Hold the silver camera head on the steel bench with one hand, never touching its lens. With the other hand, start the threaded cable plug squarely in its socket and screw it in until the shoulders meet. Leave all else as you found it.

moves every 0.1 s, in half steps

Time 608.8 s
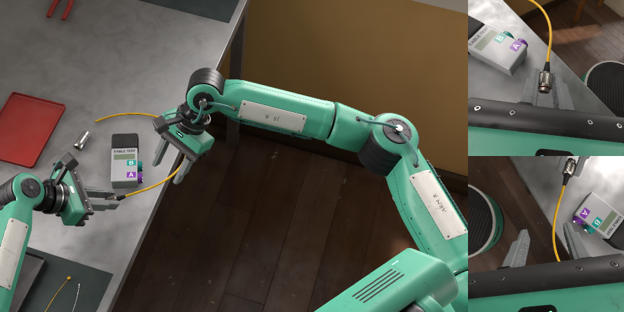C555 R474812456461588471428491569051e588777453 L450825446572561533541500409020e408789336

R407518459476550513500 L503540495
R420518464480544511500 L503532500
R436514473486536510500 L501522498
R452512478490528508500 L503514500
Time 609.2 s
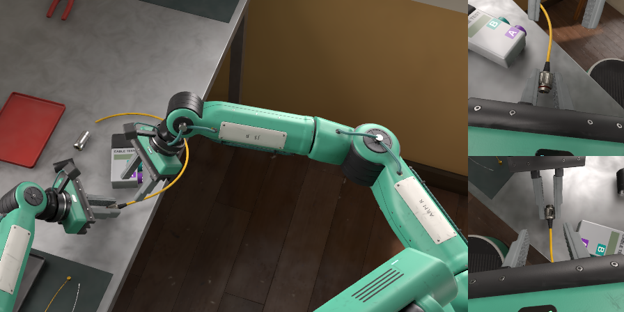C555 R458816449447581473452498588051e580781450 L451832446572561532541500409020e408791335

R469508485491520506500 L503508500
R481504489495512504500 L503504500
R491500496
hold
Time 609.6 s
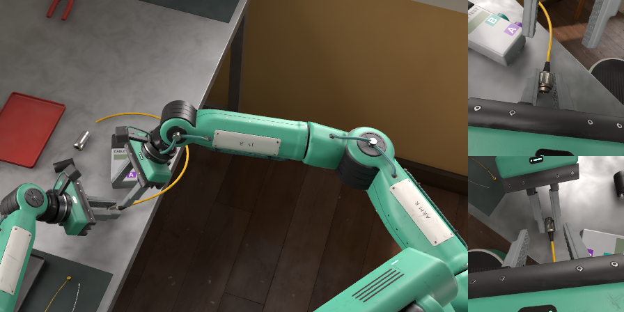C555 R453817447444579475459500591051e577782449 L451833446572561532541500409020e408792336

hold
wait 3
R507496497
hold
hold
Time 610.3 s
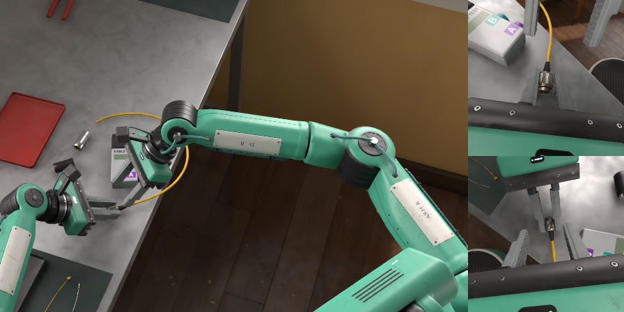C555 R454817447444579475459500591051e577782449 L451833446572561532541500409020e408792336

hold
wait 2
R504496498499502502500 L503500500
L503502500
R503498500500500500500 L501502498
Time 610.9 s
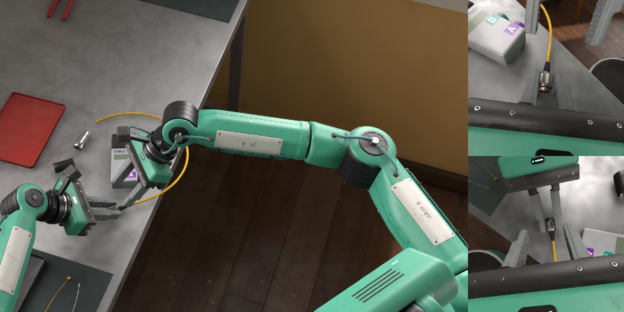C555 R454817447443579475459500591051e578782449 L451833446572561532541500409020e408792336

L501502498
L502502497
L503498500
hold
